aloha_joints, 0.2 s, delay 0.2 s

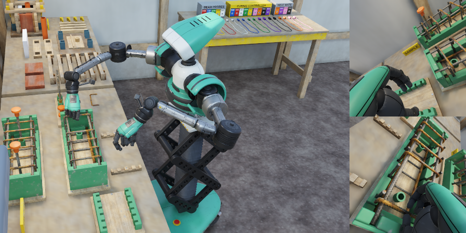R joints 93 42 -93 75 106 -69 -49, 565 -190 126, -4 -24 -97, 21 95 -24, 4, tips 17 33 107, 18 61 108, 6 43 74, -10 41 65, -21 39 59. L joints 88 82 -67 125 72 -78 47, 462 300 274, 0 0 -100, -100 -6 0, 41, tips 15 -19 125, 24 -74 125, 6 -74 126, -9 -40 65, -21 -39 60. Torso joints 266. Base. Camera 878 1527 1284, -38 -74 -55, -91 41 7
[1.539, 1.434, -1.162, 2.183, 1.248, -1.364, 0.818, 0.42, 0.015, -0.019, 0.125, 0.024, -0.074, 0.125, 0.006, -0.074, 0.126, -0.009, -0.040, 0.065, -0.021, -0.039, 0.060, 1.616, 0.739, -1.617, 1.305, 1.846, -1.196, -0.854, 0.05, 0.017, 0.033, 0.107, 0.018, 0.061, 0.108, 0.006, 0.043, 0.074, -0.010, 0.041, 0.065, -0.021, 0.039, 0.059, 0.266, 0.000, 0.000, 0.000]

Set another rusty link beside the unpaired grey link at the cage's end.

[1.539, 1.434, -1.162, 2.183, 1.248, -1.364, 0.818, 0.42, 0.015, -0.019, 0.125, 0.023, -0.074, 0.125, 0.006, -0.074, 0.126, -0.009, -0.040, 0.066, -0.021, -0.039, 0.059, 1.614, 0.722, -1.615, 1.301, 1.840, -1.193, -0.839, 0.05, 0.017, 0.033, 0.106, 0.019, 0.062, 0.108, 0.006, 0.043, 0.074, -0.010, 0.040, 0.065, -0.021, 0.040, 0.059, 0.266, 0.000, 0.000, 0.000]
